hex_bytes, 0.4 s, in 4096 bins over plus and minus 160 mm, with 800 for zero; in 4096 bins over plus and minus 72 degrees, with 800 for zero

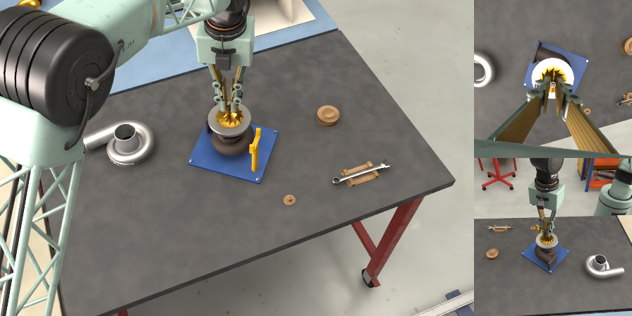R -37 930 817, 0 100 0, 99 0 -11, 11. Base. Camera 1123, -1 82 57, 100 2 0

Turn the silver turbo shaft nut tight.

8008008007FE80180CDEF800800800
